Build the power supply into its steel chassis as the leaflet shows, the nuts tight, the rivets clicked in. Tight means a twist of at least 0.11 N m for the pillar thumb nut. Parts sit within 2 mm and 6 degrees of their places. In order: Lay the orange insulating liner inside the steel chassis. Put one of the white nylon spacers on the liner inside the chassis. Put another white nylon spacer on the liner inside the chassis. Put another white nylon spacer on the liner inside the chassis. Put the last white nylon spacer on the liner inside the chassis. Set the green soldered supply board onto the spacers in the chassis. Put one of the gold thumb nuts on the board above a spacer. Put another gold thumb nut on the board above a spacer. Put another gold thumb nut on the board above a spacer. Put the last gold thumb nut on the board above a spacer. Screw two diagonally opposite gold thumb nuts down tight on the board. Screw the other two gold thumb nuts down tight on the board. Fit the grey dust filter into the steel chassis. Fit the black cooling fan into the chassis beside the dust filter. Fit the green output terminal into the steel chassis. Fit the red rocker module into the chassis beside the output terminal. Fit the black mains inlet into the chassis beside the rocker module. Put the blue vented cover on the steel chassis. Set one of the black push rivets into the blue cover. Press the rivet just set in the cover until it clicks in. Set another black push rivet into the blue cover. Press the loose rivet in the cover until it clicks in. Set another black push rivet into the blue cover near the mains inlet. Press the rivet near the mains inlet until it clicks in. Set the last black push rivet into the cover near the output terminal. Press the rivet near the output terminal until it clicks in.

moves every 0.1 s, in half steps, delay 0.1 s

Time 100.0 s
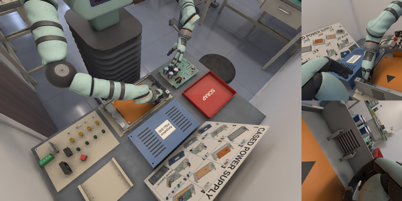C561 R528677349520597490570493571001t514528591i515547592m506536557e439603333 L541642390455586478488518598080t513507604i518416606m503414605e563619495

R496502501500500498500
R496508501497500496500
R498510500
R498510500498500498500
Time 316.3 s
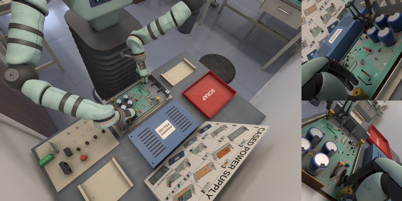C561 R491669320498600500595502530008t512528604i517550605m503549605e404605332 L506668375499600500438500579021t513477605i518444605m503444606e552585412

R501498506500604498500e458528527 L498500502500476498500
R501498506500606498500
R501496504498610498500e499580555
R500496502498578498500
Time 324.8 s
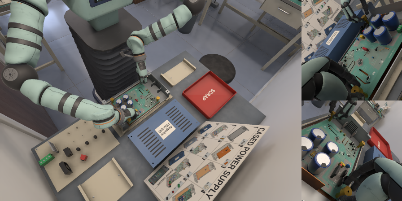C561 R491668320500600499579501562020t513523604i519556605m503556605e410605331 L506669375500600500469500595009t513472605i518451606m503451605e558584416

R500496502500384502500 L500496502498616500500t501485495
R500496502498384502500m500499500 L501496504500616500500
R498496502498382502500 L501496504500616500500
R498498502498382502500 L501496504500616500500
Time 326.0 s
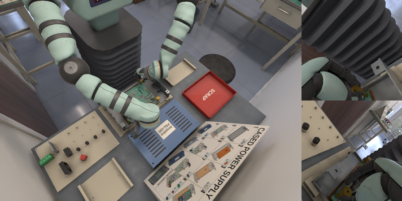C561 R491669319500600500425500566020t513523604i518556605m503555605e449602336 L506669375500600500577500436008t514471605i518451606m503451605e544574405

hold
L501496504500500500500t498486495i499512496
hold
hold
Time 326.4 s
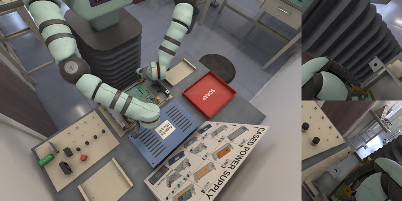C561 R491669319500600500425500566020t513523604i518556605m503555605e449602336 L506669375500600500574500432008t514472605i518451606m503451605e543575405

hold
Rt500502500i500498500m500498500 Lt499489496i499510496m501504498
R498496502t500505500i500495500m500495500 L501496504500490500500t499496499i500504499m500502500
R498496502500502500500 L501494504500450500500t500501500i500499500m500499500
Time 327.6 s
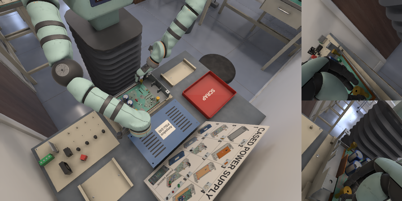C561 R491669319499600500474500596010t512527605i518549605m503549605e441603333 L506668375500600500575500566021t513477605i518444606m503444605e559565414

R499496506500616498500t502511497i499494498m500497499 L501498504500382500500
R499496506502614498500t503513496i499493497 L501498504500384500500e484552489
R501498504502614498500t503514495m501496498 L501498506500384498500e470558482
R501498504500614498500 L501500504500384498500e472584491
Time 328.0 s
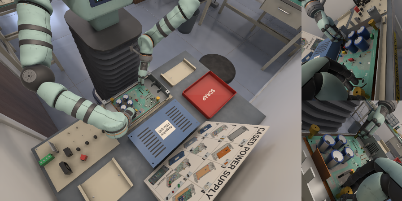C561 R491669320499600500557501582009t511527604i517549605m503549605e418606331 L506668375499600500498500600021t513477605i518444605m503444605e556572413

R499498504498614498500 L501502504500392498500i500501500e477604507
R501498506500612498500t504513496i500492497e439500512 L501502506500432498500e486574509
R501498506500610498500e459534531 L501500504500476500500
R503498505500610500500 L500498502500496500500
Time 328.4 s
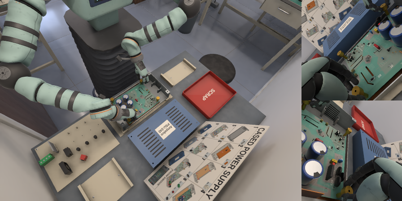C561 R491669320499600500600501499009t510529604i518550605m504551605e399608335 L506669375500600500431500573020t513477605i518445605m503444605e551589413

R503496504498608498500t506512496i499493498m500493497
R500494502497574496500
R500496500498530498500t509512496
hold
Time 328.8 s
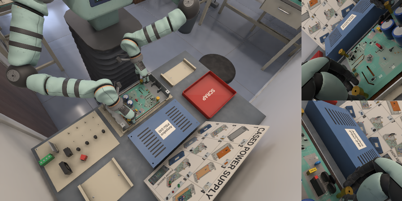C561 R491669320501600501580500440009t508529604i519549605m504551605e399618342 L506669375500600500431500572020t513477605i518445605m503444605e551589413

R498496502
Rt508511497i499494498m500495498 Lt500496499i500502500m500502500
Rt503504499i500498499m500498499 Lt500493499i500505500m500505500
R501496504498498500500t499499500i500500499m500501500 L499498504
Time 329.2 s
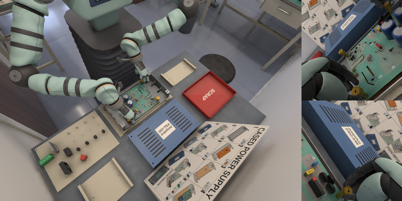C561 R491669320500600500580500439009t509528604i518550605m504550605e399618342 L506669375500600500431500573018t513476605i518446605m503445605e551589413

R501490504t500498500i500501500m500501500 L499498504500502500500t500499500i500505500m500505500
R501486504500498500500t500498500i500502500m500502500 Lt500501500i500506500m500505500
R500484502t501498500i500502500m500502500 L502498502500502500500i500501500m500505500
R498482502500494500500t500497500i500503500m500503500 L500498502500506500500t500497499i499503499m501500500
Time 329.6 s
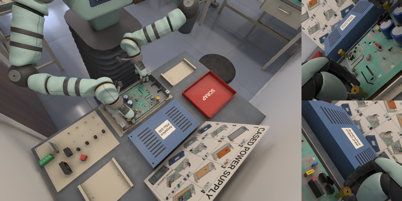C561 R491668320500600500580500441013t508526604i519551605m504552605e399618341 L506669375500600500432500573012t513474605i518449606m503450605e551589413

R499488504500460500500t502498500 L499498504500540500500t501490498i499505498m501500499
R499496506500422502500t503498500i499502500e492446463 L499498504498580500500t501485496i499508497m501501498e541464520
R498496502500402502500 L501496504498602500500t500488496
R500496498500396500500t503499500i499501500e523452465 L501496504500608500500i500509497m500503499
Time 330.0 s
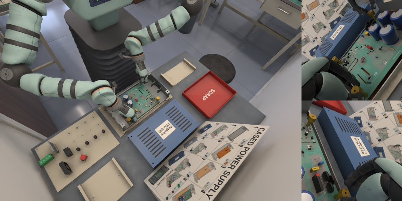C561 R491666320499600500595501468018t510524604i519554605m503555605e397611337 L506669375500600500457500590010t514473605i518450606m504451605e556585415

R499494496502396498500 L500496502500610500500t499488496i499510497m500504499e524432509
R500494500502396498500 L500496502500610502500t497489496i499510496e510434500
R500494502502394500500 L503496504500610500500t496489496m500504498
R503496504502394500500 L505496503500610500500t494489496i500507497
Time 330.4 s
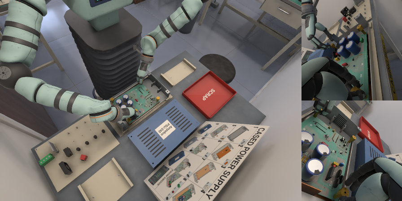C561 R490666320500600500585501553019t512523604i518555605m503555605e409605330 L505669376500600500547500588006t518470604i517453605m503451605e561569416

R503506504500394500500 L507496503500608500500t493490497
R500516502500398500500 L509494502500604500500t496491497
R502512502500434502500 L508494500500568500500
R503502504498476502500 L506496499500524500500
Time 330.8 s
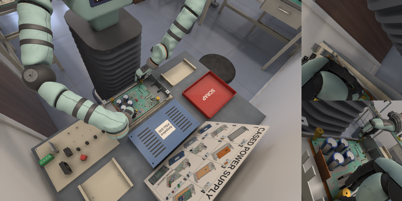C561 R491668320501600500532499595019t512523604i518555605m503555605e425605330 L505669376500600500593500536000t519465602i518455604m503450605e558567414

hold
hold
R498498502t500501501i500499501m500497500 L504496497
R500500502500502500500t500504501i500496501m500494500 L505496493t494499500i499503499m501502499
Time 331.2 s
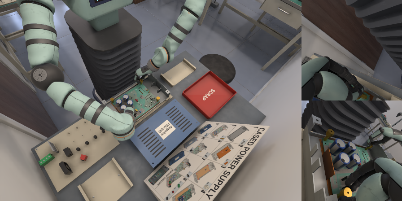C561 R491668320500600500521500598019t512523604i518555605m503555605e429605331 L506669376500600500596500526000t520464602i518454604m503450605e557567413

Ri500495500 L505490493500498500500t493507502i500497500m501498500
R500498502500502500500t500506500i500493500m500494500 L505484495t492512503i500492501m500495501
Rt500501499i500493499m500494499 L503482495t491513502i500492500m500495500
R500498502500506500500i500494499m500496499 L502482498500492500500t492511501i499493500m500496500
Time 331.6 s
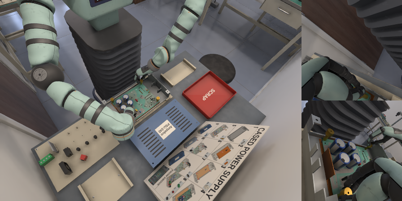C561 R491669320500600500523500597012t513525605i518550606m503549606e428605331 L506667376500600500596500527012t517471604i518448605m503447606e557566413

R500498502500526500500t500508498 L500488500500462500500t496506500i499496500m500498500
R498496502500548500500t502520494i499489496m500495498 L498494502500432500500t499501500i500499500
R498496502500562500500t503530488i499483492m501492496 L499498504500418500500t501499500i500501500
R500496502500566500500t505532486i498481491m501490495 L501500504500414500500e513512512
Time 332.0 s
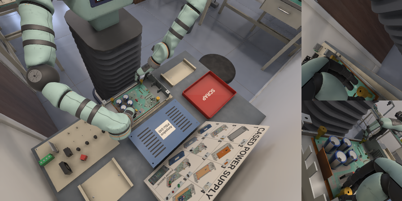C561 R491669320500600500546500589009t512526605i518547606m503548606e419606331 L506666375500600500581500559022t512478604i518443605m503444605e560564416

R502496502500564500500t504528488i497486493m501489494 L501508504498414500500t501499500
R503496504500564498500t503523490i496495497m500487493 L503516504498418500500e506552507
R503496504500566498500t504521491i497496498 L503514504500450500500
R504496499500566500500t507523490i498495498m500484492 L502504502500484498500
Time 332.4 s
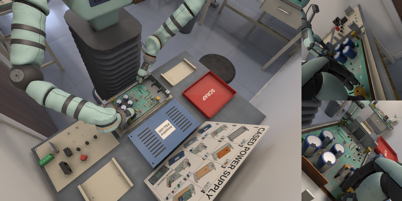C561 R490669320500600500580500561004t510530604i518540603m504552607e410607332 L506668376500600500536500593020t513477604i518444605m503444605e562570417

R506496499500564500500t508526488i499494497m501482491
R505496497500564500500t509527487
R503498495500566500500m500481490
R504498497498566500500t509528486i499498499 L500498500
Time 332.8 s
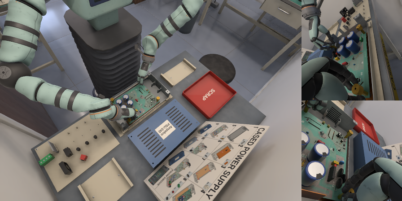C561 R491669320500600501600500509002t511530604i518537601m508552607e400606333 L507669376500600500530500596020t513477604i518444605m503444605e561572417

R502498498498566500500t504526487m496479489
R501498496500562500500
R501498494500538500500t505523489i499494497m495480490
R496498491498514502500t503524487i499491495m499484493
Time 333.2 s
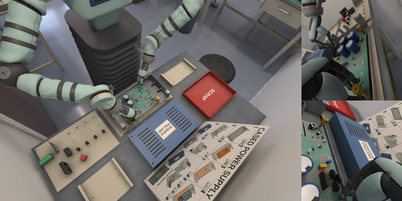C561 R492669321501600501595499468000t514534603i517537602m505552607e398610336 L507669376500600500530500595020t513477604i518444605m503444605e561572417

Rm500486494
Rt500524488i498489494 Li500501500
Rt501524488
Rm502485493
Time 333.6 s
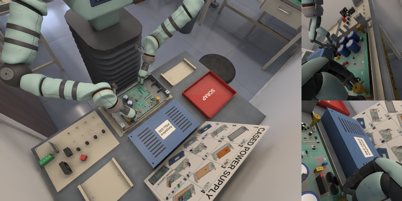C561 R492668321501600501593500462000t515534603i518540603m503550607e398611337 L507669376500600500530500595021t513477604i518444605m503444605e561572417

Rt502525487i499487493 L498498498
Rm501484492 L495498497
hold
hold
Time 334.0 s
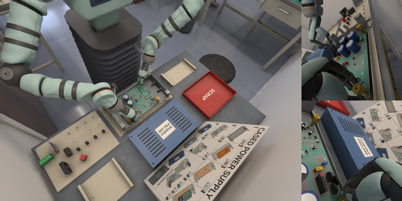C561 R492668321501600501593500462000t517535603i517539603m505550607e398611337 L506669375500600500530500595020t513477604i518445605m503444605e561572417

Ri499487493
hold
Rt500514494i500492496m503491496 Lt500495500i500505500m500506500
Rt500501500i499498499m501499500 L498498498498500500500
R495496495498500502500t500499500i499500499m500501500 Li500505500m500506500
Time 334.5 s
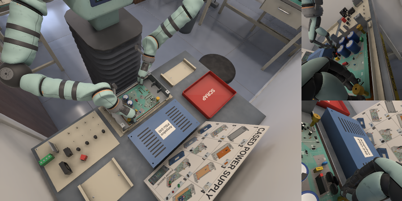C561 R492668321501600501593500462000t517534604i519541604m500550607e398611337 L506669375500600500530500595016t513475604i518447605m503447606e561572417

R495492497498498502500t499499500i498501500m499501500 L498498500500502500500i500501500m500506500
R495486497t499498499i500502500m499502499 Lt500501500i500499500m500506500
R495482495498498500500t499498500i499502500m500502499 L498498500500502500500m500506500
R495486497498478502500t497491500i499510500m501507498 L498498500500514500500t500498499i500502499m500502499
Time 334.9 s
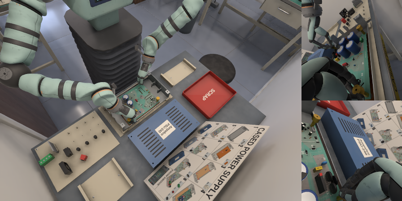C561 R492667320501600501593500463002t517533603i518543604m499552607e397610336 L506669375500600500531500595012t512475605i518448606m503453606e561572417

R498492498498438502500t497492501i500513500m502505499e511460473 L498496502500536500500t501488497i500507498m500502498
R498498498500410502500t497493501i500511501m502502499e523460471 L500496502500554500500t502483495i500510497m500503497
R498498498500398502500i501506501m503499500 L500498502500562500500t502483495i500510497m500504498
R500494500500394500500t498498500 L500498500500564500500t501481493i499511496m501505498
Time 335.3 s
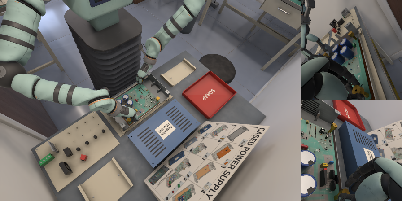C561 R491666320499600500599501512018t514525604i517555604m501557605e401603331 L506669375500600500558500581008t514473604i518449605m503455605e561568416

R500494502500392498500t499499500 L498496500500566500500t500479492i499514495m501505498
R500500502502392500500 L498496500500566500500t499476490i498515494
R498512502502392500500 L498496500500566500500t498474489i499517493m500505497
R498514502500412500500 L498496500500566500500t497473487i499519491m500506497
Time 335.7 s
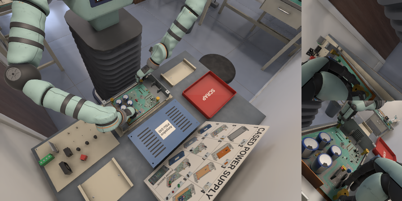C561 R491666320500600500568500573019t513524604i518556605m503556605e414604329 L506669375500600500587500549006t518472604i518450605m504456604e559567414

R499504504500454500500 L496496501498564500500t495473487i499520491m500505497
L496496501498564500500t494474487i499521490
R498496502 L496496501500566500500t492476488i501522490m501503498
R498496502498498500500 L496496501500566500500
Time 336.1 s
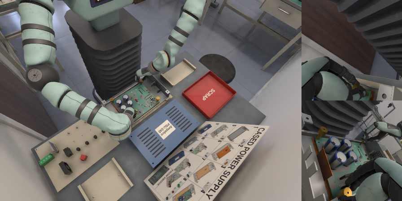C561 R491669320500600501534499594020t513523604i518556605m503556605e425604330 L506669375500600500600500496002t520469603i519449605m503459603e553570410

L494496501500566500500e463520479
L494496501500552500500t489477489
L496496503500526500500
Lt487477488m500501499
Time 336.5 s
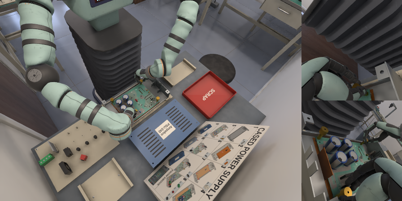C561 R491669320500600500533500594020t513523604i518556605m503556605e425604330 L506669374500600501590501456002t521468603i520449605m503460603e547573406

R500496502
hold
hold
R498496502500502500500t500505500i500497501m500495500 L495496503498500500500t496486494i497512495
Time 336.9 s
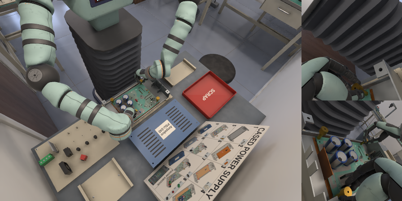C561 R491669319500600500533500594020t513523604i518556605m503556605e425604330 L506669374500600501589501455003t515469604i520449606m503459603e546573406

L495494503t501499500i500501500m500501500
R500498502500502500500i500496500m500494500 L495490503t501501500i500499500m500499500
Rt500499500i500494500m500494500 L495484503500498500500t501501500i501499500m500498500
R499496504500502500500i500494500m500494500 L496480503t500501500i500499500m500497500
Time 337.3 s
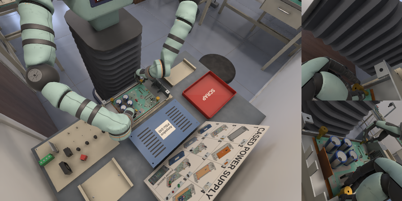C561 R491669319500600500534500594013t513526605i518553606m503551606e425604330 L506669374500600501589500454006t516471604i520447606m503459603e547572406

R499496506500506500500i500494500m500499500 L499482504498490500500t500501499i500498500m500496500
R499496504500526500500t501512497i499494498m500497498 L501490504498456500500t499504500i499495500m500489501
R498496502500548500500t502524492i499489495m501494496 L500496502500418500500t498504500i498498499m500489501
R500498502500560500500t504531486i499484491m501490494 L500498502500400502500t497503501m500491502
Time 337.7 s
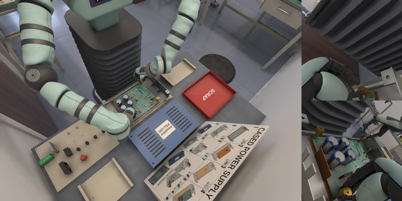C561 R491669320500600500543500590011t513525605i518548606m503549606e422605330 L505666374500600500595500469011t516473604i520445606m503454603e550569408

R501496504500564500500t504526489i499486493m501491496 L502496502500396502500
R501496504500566500500t504520492i498491495m500492496 L501496504500394500500t498501500
R501496506500566500500t506522490i496492496m500490495 L501500504500394500500i499500500m501499500
R501496504500566498500t508519493i498493497m500491496 L503508504498394500500
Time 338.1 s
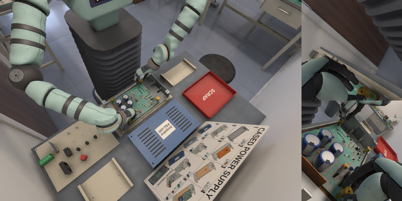C561 R491669320499600500583500555007t508529604i519546604m504550606e407605331 L505666374500600500584500554019t513477605i518445605m503445605e559564415

R502496502500564498500t511522491i498492497m500489495 L505518503498402500500e502532502
R504496499500564500500t513525489i498491496m500486494 L503514504500440500500
R504496497500566500500t509526487i498491495m500485492 L501504504500480500500
R504496497500566500500t507526487i499492496m501484492
